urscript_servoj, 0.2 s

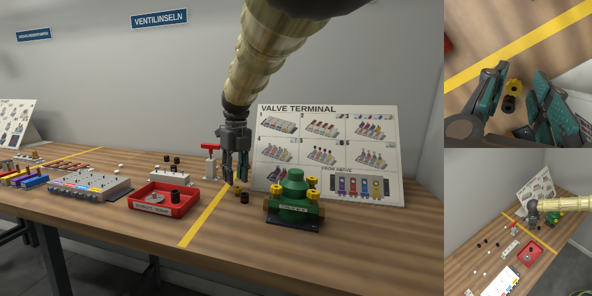R joints 130 1 36 69 -28 -70 -20, 876 48 60, 0 1 -100, 82 -58 -1, 36. Torso joints 417. Base. Camera 308 -229 321, 84 48 -26, 49 -87 -1
servoj([2.2655, 0.0109, 0.6259, 1.1956, -0.4960, -1.2203, -0.3442])
rq_move(172)
set_torso([0.417])
set_base([0.000, 0.000, 0.0000])

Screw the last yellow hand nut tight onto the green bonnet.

servoj([2.2553, 0.0119, 0.6235, 1.2098, -0.5060, -1.2026, -0.3365])
set_base([0.000, 0.000, -0.0004])
